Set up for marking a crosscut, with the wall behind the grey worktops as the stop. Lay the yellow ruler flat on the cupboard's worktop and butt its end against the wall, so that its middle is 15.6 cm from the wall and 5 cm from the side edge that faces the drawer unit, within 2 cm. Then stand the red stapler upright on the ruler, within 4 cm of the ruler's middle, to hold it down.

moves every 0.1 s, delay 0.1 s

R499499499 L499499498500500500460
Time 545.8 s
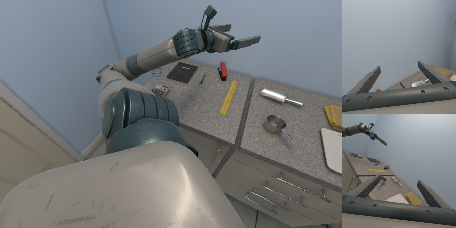C549 R656576260483507598591464519128e607616154 L569555396585507552552498415128e437590370

L501506500499499502460
L504517502496496504460
L509532505492493508470
L513546507489491510500
L516555508487489513500
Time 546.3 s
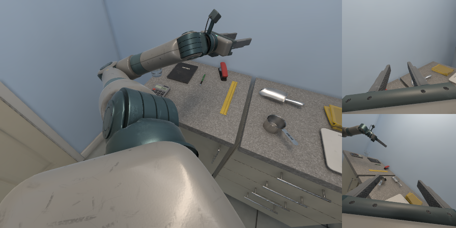C549 R656576261483507598591464519128e608616155 L572565398581518557558496419058e441586373

L516559508486489514500
R499499498 L516559507486488514500
L514560506486488514500
L511558506486488514500
L508554506487489513500e552402520
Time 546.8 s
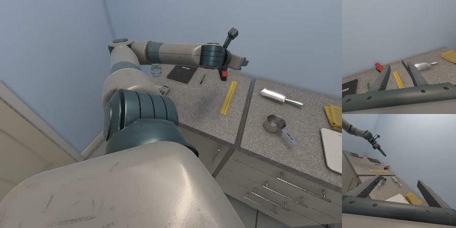C549 R656576260483507598591464519128e607616154 L579592401563546562573493432058e456562385

L507552505487490513500e561405512
L507555503486490513500e570421505
L508558502485489514500e576441500
L507561502485488514500e575461497
L506559501486489513500e569478495
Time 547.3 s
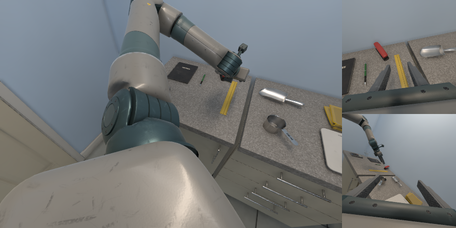C549 R655576260483507598592464519128e607616154 L583618404541569560584496447058e484530388

L504552500488491511500e559490494
L502542499491494508500
L501529498495497505500
L500519498e524500496
L500509499
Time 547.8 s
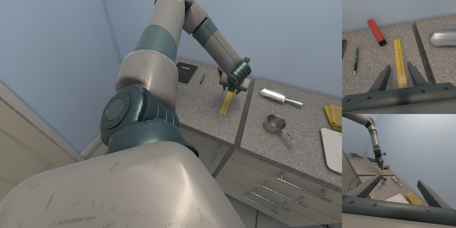C549 R655576260483507598591464519128e607616154 L584636405527580554589500455058e502528386

hold
hold
hold
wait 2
L499497498
hold
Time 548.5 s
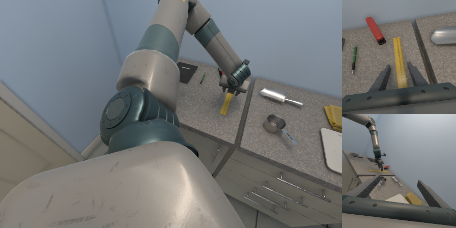C549 R655576260483507598591464519128e607616154 L584637405527580553589500455058e503528386

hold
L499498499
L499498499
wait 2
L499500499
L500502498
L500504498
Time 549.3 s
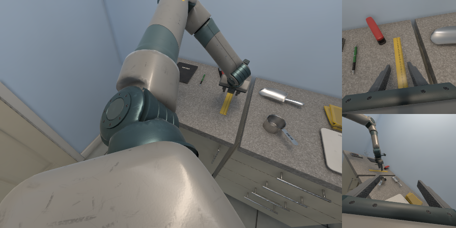C549 R655576260483507598591464519128e607616154 L584637405527580553589500455058e503528386

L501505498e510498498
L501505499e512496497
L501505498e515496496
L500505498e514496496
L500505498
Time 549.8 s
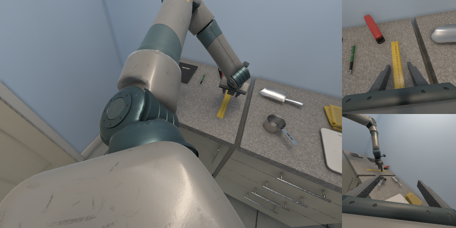C549 R655576260483507598591464519128e607616154 L585640404527580553589500455058e507527385

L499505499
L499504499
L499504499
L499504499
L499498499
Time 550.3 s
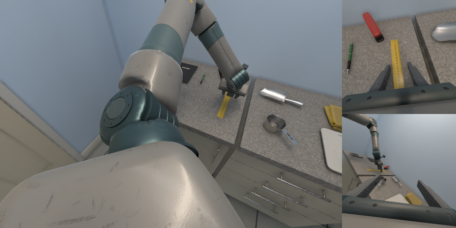C549 R655576260483507598591464519128e607616154 L585642405527580554589500455058e509527385

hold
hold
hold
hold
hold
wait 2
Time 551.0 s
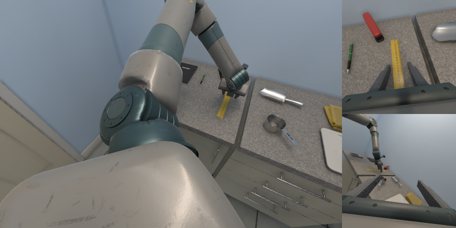C549 R655576260483507598591464519128e607616154 L585642404527580553589500455058e509527385

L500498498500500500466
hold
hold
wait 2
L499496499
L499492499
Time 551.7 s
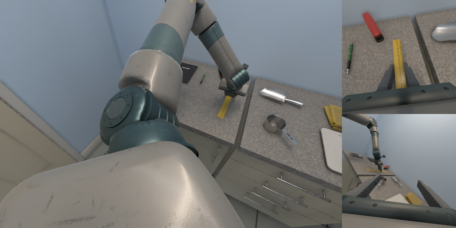C549 R655576260483507598591464519128e607616154 L585642404527580553589500455033e509527385

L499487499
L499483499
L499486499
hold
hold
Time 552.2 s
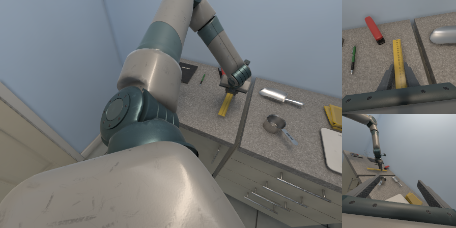C549 R655576260483507598591464519128e607616154 L585637404527580553589500455033e507524385

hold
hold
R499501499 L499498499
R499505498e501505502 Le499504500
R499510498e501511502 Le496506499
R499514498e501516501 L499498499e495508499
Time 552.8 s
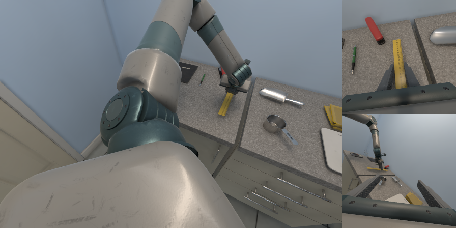C549 R655576260483507598591464519128e607616154 L585636404527580553589500455033e507523385

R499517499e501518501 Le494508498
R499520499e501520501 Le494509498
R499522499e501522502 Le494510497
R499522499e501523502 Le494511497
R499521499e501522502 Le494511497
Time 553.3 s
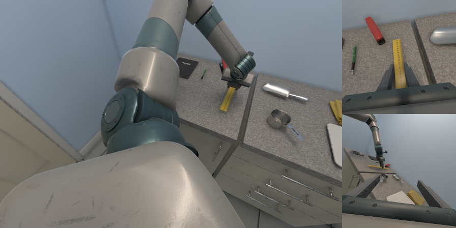C549 R655576260483507598591464519128e607615154 L585627404527580553589500455033e502518384

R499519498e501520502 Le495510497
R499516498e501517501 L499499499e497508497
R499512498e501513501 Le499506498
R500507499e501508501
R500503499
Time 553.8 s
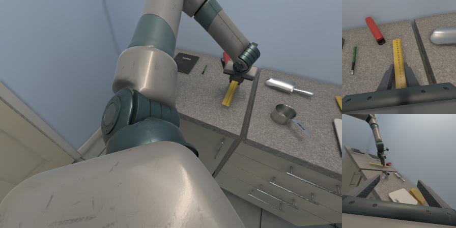C549 R655575260483507598591464519128e607616154 L585618404527580553589500455033e499514383

hold
hold
L508499506
L519499514
L531498525500499500500
L539499532
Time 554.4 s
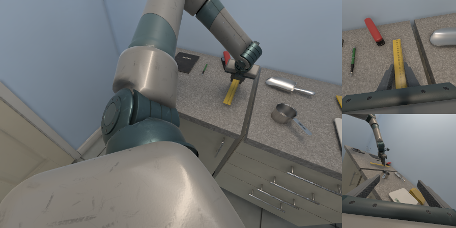C549 R655575260483507598591464519128e607616154 L588618407527580553589500455033e501514383

L542501537501499499500
L541504539501499499500
L534507537
L526509532
L517508524
